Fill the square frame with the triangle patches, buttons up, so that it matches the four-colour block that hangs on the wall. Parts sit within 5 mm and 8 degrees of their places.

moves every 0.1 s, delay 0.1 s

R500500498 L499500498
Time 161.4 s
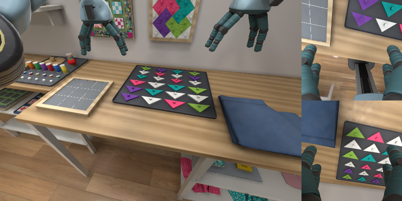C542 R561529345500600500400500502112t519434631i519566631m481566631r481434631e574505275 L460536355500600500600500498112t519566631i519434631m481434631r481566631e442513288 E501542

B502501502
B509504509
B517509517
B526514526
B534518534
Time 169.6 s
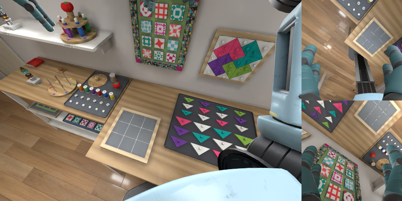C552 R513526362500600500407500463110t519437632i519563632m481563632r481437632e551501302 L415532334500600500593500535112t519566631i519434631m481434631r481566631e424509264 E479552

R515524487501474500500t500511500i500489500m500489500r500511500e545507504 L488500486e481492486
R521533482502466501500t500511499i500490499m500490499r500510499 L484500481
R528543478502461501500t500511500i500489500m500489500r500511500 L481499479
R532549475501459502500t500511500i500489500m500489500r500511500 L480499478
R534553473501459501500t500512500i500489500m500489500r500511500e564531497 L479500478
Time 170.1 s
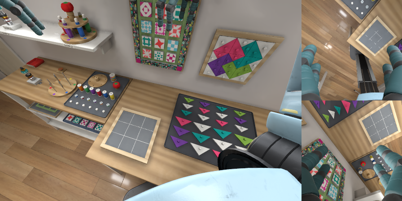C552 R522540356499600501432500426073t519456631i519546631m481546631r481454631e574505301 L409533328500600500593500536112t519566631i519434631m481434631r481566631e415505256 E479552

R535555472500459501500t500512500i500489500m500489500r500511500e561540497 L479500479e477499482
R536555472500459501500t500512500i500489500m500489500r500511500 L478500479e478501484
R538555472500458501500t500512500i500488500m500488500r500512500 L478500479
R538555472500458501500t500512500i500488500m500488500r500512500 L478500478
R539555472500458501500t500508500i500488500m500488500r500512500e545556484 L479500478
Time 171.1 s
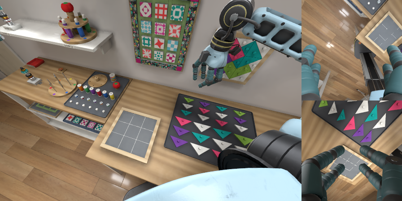C552 R553585335494600498540500408018t519484630i519518630m481518630r481482630e612547287 L391533313500600500593500536112t519566631i519434631m481434631r481566631e399504241 E479552

R543555473499458500500t500498501e519545454 L478500479
R544555474499458500500r500495502e515535451 L478500479
R545555474499458500500 L478500479
R546555475499459500500e509517450 L478500479
R546555476499458500500 L478500479
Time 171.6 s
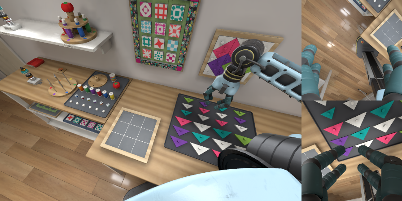C552 R572610324495600493587501450020t519482631i519518631m481518631r481482631e618562268 L381533304500600500593500536112t519566631i519434631m481434631r481566631e394505234 E479552

R547555476499458500500 L479500479
R547554477499458499500 L478500479e488508487
R544551479499458499500 L478500479
R540546482499459499500e500500477 L479500479
R532536486499463499500e500499484 L482500482
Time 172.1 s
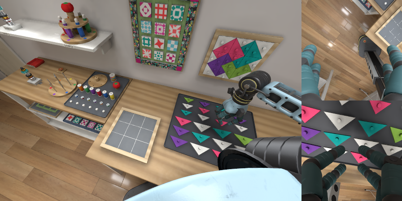C552 R588630317500600490600500500021t519482631i519518631m481518631r481482631e619564253 L374533297500600500594500535112t519566631i519434631m481434631r481566631e390508229 E479552

R524526490500470499500 L486500486
R515515493500480500500 L491500491
hold
hold
hold
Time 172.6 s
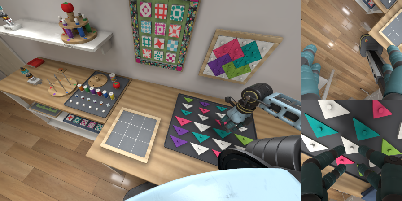C552 R595637314502599490596500527021t519482631i519518631m481518631r481482631e619563250 L370533294500600500593500536112t519566631i519434631m481434631r481566631e389509227 E479552

R500500500
hold
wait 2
L500499497
hold
hold
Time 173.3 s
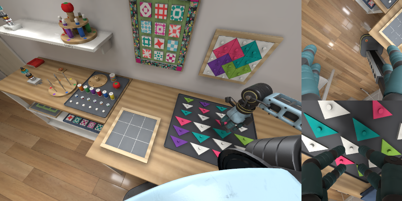C552 R595637315502599490596500527021t519482631i519518631m481518631r481482631e619563250 L370533294500600500593500535112t519566631i519434631m481434631r481566631e388509226 E479552

hold
hold
R502506494500496500500
R503513489500492499500
R506525481500487499500e499500490
R508535474500484500500
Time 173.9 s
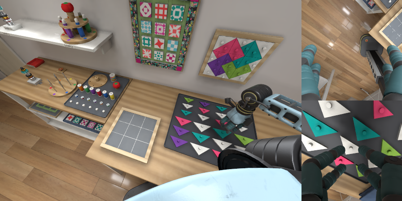C552 R596639313503599490595500532021t519482631i519518631m481518631r481482631e619563249 L370533294500600500593500536112t519566631i519434631m481434631r481566631e388509226 E479552

R510541470500482500500e500492491
R510542469500481500500e502483500
R509536474500483500500e504478506
R507527480500485500500e503481512
R504516488e502488509
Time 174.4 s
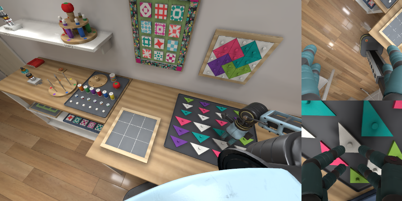C552 R599655303506599491585500553021t519482631i519518631m481518631r481482631e620557249 L370533294500600500593500536112t519566631i519434631m481434631r481566631e388509227 E479552

Re501493506
hold
hold
hold
hold
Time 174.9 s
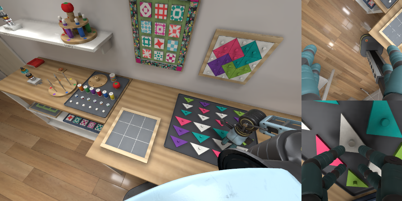C552 R600658300506599491581500558021t519482631i519518631m481518631r481482631e620556250 L370533294500600500593500536112t519566631i519434631m481434631r481566631e388509226 E479552

hold
R500508499e501498508
R501515498e501496518
R501517498e501494522
R500514498t500505500i500494500m500494500r500505500e501493520
R500509499e500495515
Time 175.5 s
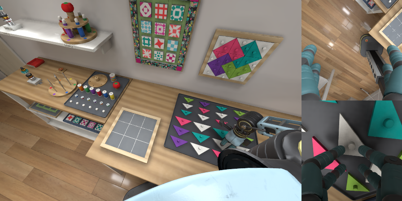C552 R600662300506599491581500558019t519483631i519518631m481518631r481482631e620554256 L370533294500600500593500536112t519566631i519434631m481434631r481566631e388509226 E479552

Rt500506500i500494500m500494500r500505500e500496510
Rt500506500i500494500m500494500r500505500
Rt500503500i500497500m500494500r500505500
R500500499t500500499i500499500m500494500r500505500
Ri500499499m500494500r500505500
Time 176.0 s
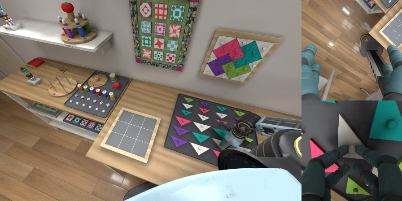C552 R600664300506599491581500558010t519487631i519513632m481508631r481491631e621553258 L370533294500600500593500536112t519566631i519434631m481434631r481566631e388509226 E479552

Rr500505500
Rt500503499i500495498m500497499r500502499
R500500499t500506498i500490496m500493496r500506496
Rt500509497i500486495m500489494r500511494
Rt500509496i500485494m500488493r500512494
Rm500489494
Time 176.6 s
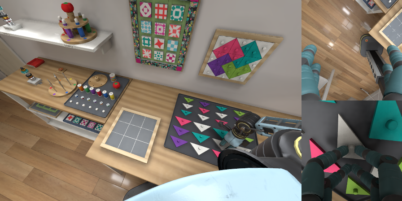C552 R600664300506599491581500558008t519488631i519512631m481505631r481493630e620553258 L370533294500600500593500536112t519566631i519434631m481434631r481566631e388509226 E479552

hold
Rt500508497
R500499498
hold
hold
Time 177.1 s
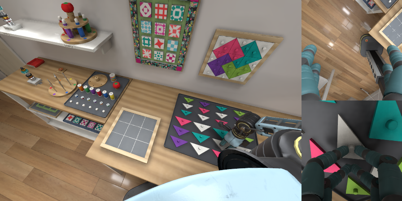C552 R600664300506599491581500558007t519488630i519512631m481504630r481493630e620553258 L370533294500600500593500536112t519566631i519434631m481434631r481566631e388509226 E479552

hold
R500493499e501495497
R499486499e501491496
R491477501500506500500
R480471504500513500500
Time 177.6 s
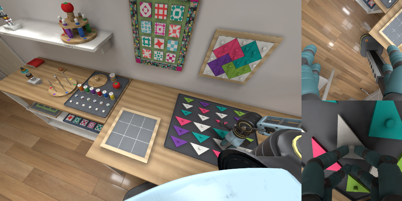C552 R599659300506599491583500556007t519488630i519512631m481504630r481493630e620551257 L370533294500600500593500535112t519566631i519434631m481434631r481566631e388509226 E479552

R463471509500522500500 L500500498
R448474513500529500500
R434482517500533500500
R426490520500534500500
R421496522500535500500
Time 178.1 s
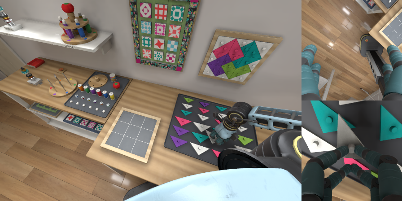C552 R579652306503599490597499523007t519488630i519512631m481504630r481493630e620553266 L370533294500600500593500536112t519566631i519434631m481434631r481566631e388509226 E479552

R419498523500535501500
R418499523501535501500
R417499523501535501500
R417499524500536501500
R417499525500536501500
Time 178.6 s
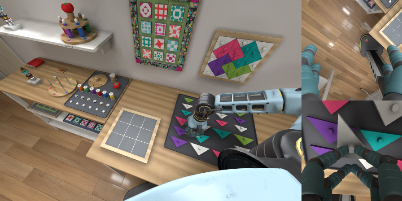C552 R547651316498599490597499476007t519488630i519512631m481504630r481493630e607556296 L370533293500600500593500536112t519566631i519434631m481434631r481566631e388509226 E479552

R417499526500536501500
R418499526501535501500
R418499526501535501500
R418499527501536501500
R418499527501536501500
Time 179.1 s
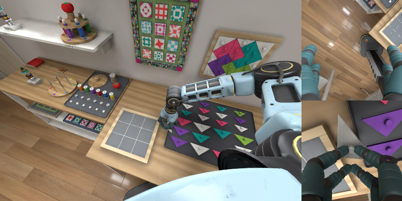C552 R514651327494599492574499433007t519488630i519512631m481504630r481493630e583561315 L370533293500600500593500536112t519566631i519434631m481434631r481566631e389509225 E479552

R419500528501536502500
R420499529501535502500
R421500529501536502500
R421499530501536501500
R423499529501536501500
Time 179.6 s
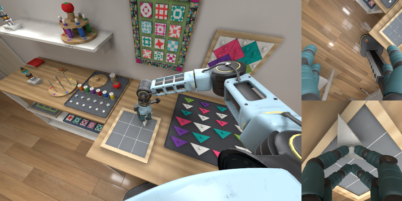C552 R482651339491599496534499406007t519488630i519512631m481504630r481493630e555567322 L370533293500600500593500536112t519566631i519434631m481434631r481566631e389509225 E479552

R428499528501536501500
R435500526501535501500
R449504521501531501500
R464508516502526501500
R481515510502517501500
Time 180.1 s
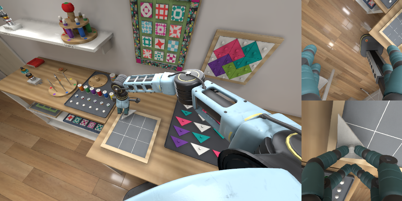C552 R456653349490600500487499401007t519488630i519512631m481504630r481493630e528571315 L370533293500600500593500536112t519566631i519434631m481434631r481566631e389509225 E479552

R492518505
R500515503501504501500
R502509501
hold
hold
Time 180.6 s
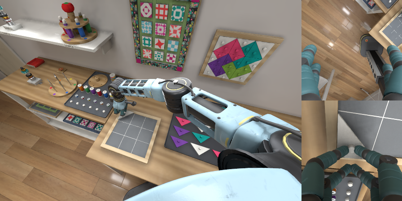C552 R454657350489599502482500402007t519488630i519512631m481504630r481493630e522575312 L370533293500600500593500535112t519566631i519434631m481434631r481566631e389509225 E479552

hold
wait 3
R503499499
hold
R503498499
hold
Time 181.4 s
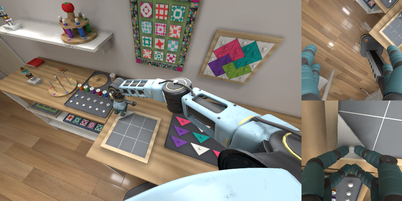C552 R455658350489599502482500402007t519488630i519512631m481504630r481493630e522575312 L370533293500600500593500536112t519566631i519434631m481434631r481566631e389509225 E479552

hold
hold
R503502499499501501500
R504504500497501502500
R504506500
R503507499
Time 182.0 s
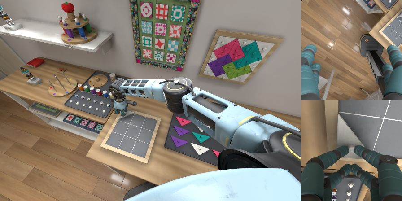C552 R455658350488599500481498402007t519488630i519512631m481504630r481493630e522575312 L370533293500600500593500536112t519566631i519434631m481434631r481566631e389509225 E479552

R502506500 L502499499
R501505501t500507498i500489496m500492496r500509496
Rt500502499i500496499m500497499r500503499
R501501501t500499500i500501500m500501500r500499500
R501499500t500497500i500503500m500503500r500497500
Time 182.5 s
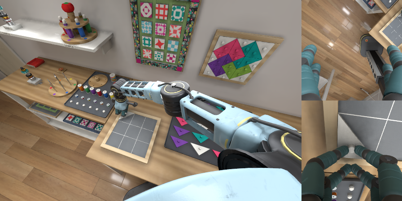C552 R455661351488599499481497402009t519488631i519512632m481505631r481493631e520577310 L370533293500600500593500536112t519566631i519434631m481434631r481566631e389509225 E479552

R501497499t500495500i500505500m500505500r500495500
Rt500493500i500506499m500511500r500491500
R502497499t500496500i500504499m500511500
Rr500494500
hold
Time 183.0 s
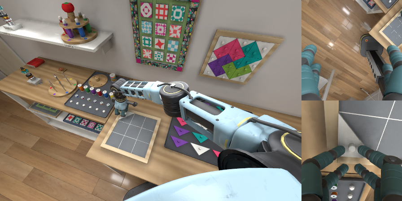C552 R455660351488599499481497402021t519481631i519518631m481516631r481484631e520576310 L370533293500600500593500536112t519566631i519434631m481434631r481566631e389509225 E479552

hold
hold
R502493498
R503486498
R509480498500498500500
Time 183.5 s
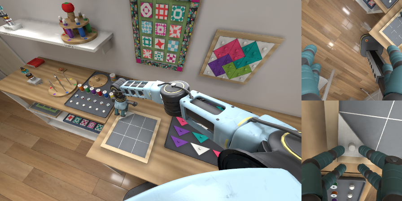C552 R455659351488599499481497402022t519481631i519519631m481518631r481482631e521576311 L370533293500600500593500536112t519566631i519434631m481434631r481566631e389509225 E479552

R518478497501496501500
R532484495501494501500
R545490493501493502500e557486524
R557496491500492502500e563488520
R565498490500491502500e569489514
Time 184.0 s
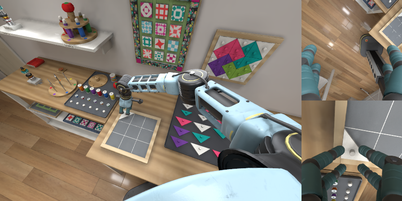C552 R467653349486599500488499401022t519481631i519519631m481518631r481482631e540570320 L370533293500600500593500535112t519566631i519434631m481434631r481566631e389509225 E479552

R569499489499491502500
R570499489499490502500
R570499489499491502500
R570499489500490502500
R570500489500491502500
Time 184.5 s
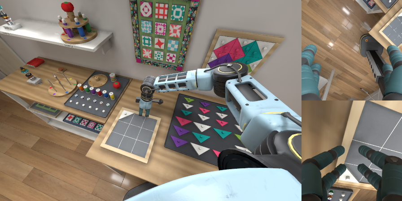C552 R494652345483599499501499400022t519481631i519519631m481518631r481482631e568566320 L370533293500600500593500535112t519566631i519434631m481434631r481566631e389509225 E479552

R570500489500490501500
R570500490500491501500
R570500490500491501500
R570500490500491502500
R569500490500491502500
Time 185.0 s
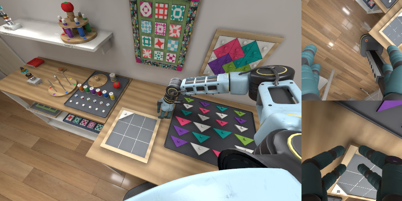C552 R521652342481598497514500401022t519481631i519519631m481518631r481482631e591562310 L370533293500600500593500536112t519566631i519434631m481434631r481566631e389509225 E479552

R565501490500490502500
R559502491499491502500
R547507493499492501500
R534511495500493501500
R520512496
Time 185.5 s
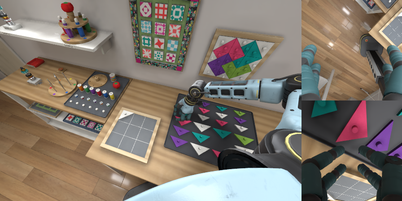C552 R543654339478597494525500403022t519481631i519519631m481518631r481482631e604560299 L370533293500600500593500536112t519566631i519434631m481434631r481566631e388509226 E479552

R510510498
R503507498
hold
hold
hold
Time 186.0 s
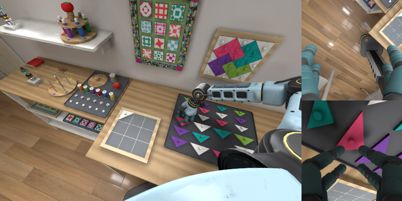C552 R545657338478597494527500404022t519481631i519519631m481518631r481482631e604560298 L370533293500600500593500536112t519566631i519434631m481434631r481566631e389509226 E479552

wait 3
R499499500
R498499500
hold
hold
R500500499
hold
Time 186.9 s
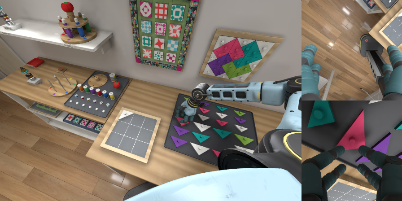C552 R545657338478597494527500404022t519481631i519519631m481518631r481482631e604560299 L370533293500600500593500536112t519566631i519434631m481434631r481566631e389509226 E479552

hold
R501507498e496499505
R501515498e493503507
R501517498
R501514498t500504500i500496500m500496500r500504500
R500509499
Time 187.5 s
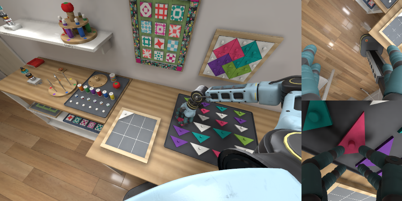C552 R545662338478597494528500404018t519483631i519517631m481517631r481483631e602562300 L370533293500600500593500536112t519566631i519434631m481434631r481566631e389509226 E479552

R500505499500500500500t500504500i500496500m500496500r500504500
R500502499t500504500i500496500m500496500r500504500
Rt500504500i500496500m500496500r500504500
Rt500504500i500496500m500496500r500504500
Rt500499500i500501500m500496500r500504500
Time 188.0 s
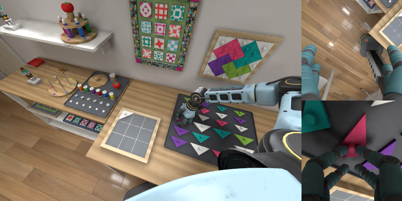C552 R545663338479597494528500404010t519487631i519513631m481511631r481489631e602562301 L370533293500600500593500536112t519566631i519434631m481434631r481566631e389509226 E479552

Rt500499500i500501500m500496500r500504500
Rm500496500r500504500
Rm500496500r500504500
Rm500496500r500504500
Rt500503499i500496499m500497499r500503499
Rt500506498i500491497m500492496r500508496
R500496499t500505499i500493498m500495498r500505498
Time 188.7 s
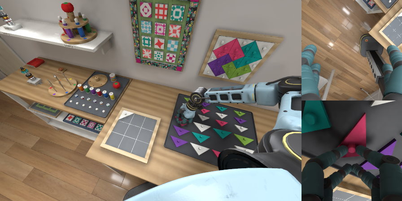C552 R545663338479597494528500404009t519488631i519513631m481506631r481494631e602562301 L370533293500600500593500536112t519566631i519434631m481434631r481566631e389509226 E479552

R500489499t500504499m500495498r500505498
R496481499500498500500
R489474499500495500500
R476471499500491500500i500493497m500495497r500505497
R461472498500487500500t500504498m500494497r500506497
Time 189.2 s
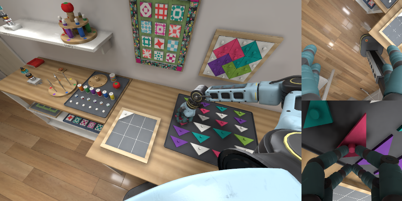C552 R543657338479597493530500405009t519488631i519513631m481506631r481494631e603560300 L370533293500600500593500536112t519566631i519434631m481434631r481566631e388509226 E479552

R448477499500484500500t500505498i500492497
R438486498500482500500m500493497r500507497
R431493499500481500500e453506536
R428497498500481500500
R428499499500482500500i500492497
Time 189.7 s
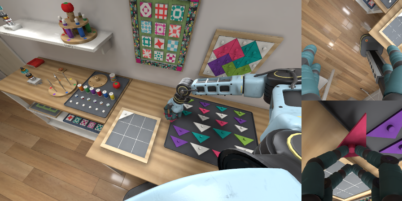C552 R521651338481598489551500414008t519488631i519512631m481506630r481494630e589562312 L370533293500600500593500536112t519566631i519434631m481434631r481566631e389509226 E479552

R428499499500482500500t500506497i500490496m500491496r500509496
R428499498500482501500t500507498i500489496m500490496r500510496
R428499498500482501500t500508497i500488495m500489495r500511495
R428499499501482501500i500487494m500488494r500512494
R428499499501482501500i500487495
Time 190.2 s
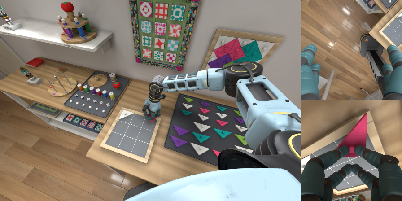C552 R492650338485597483571499430007t519489631i519512631m481506630r481494630e563566321 L370533293500600500593500536112t519566631i519434631m481434631r481566631e389509225 E479552

R431499499501482501500
R436499499501482501500
R447501499501483501500
R460505498501485501500
R475512499501489501500
